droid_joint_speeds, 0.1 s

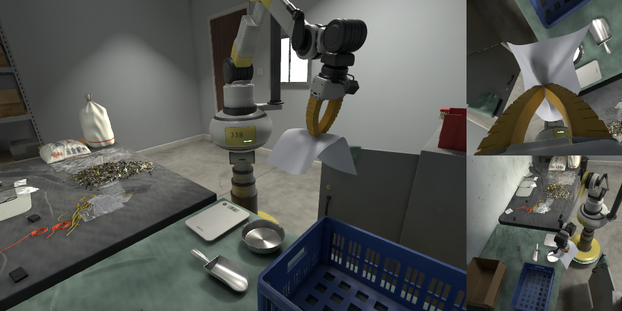R joints -24 43 129 0 105 0, 540 230 378, -23 -11 -97, 41 -91 1, 1. Torso joints 214. Camera 1204 13 565, -94 -5 -34, -3 100 -6

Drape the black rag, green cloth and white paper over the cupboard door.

[-0.41, 0.11, -0.15, -0.04, 0.06, 0.03, 0.96, 0.000]
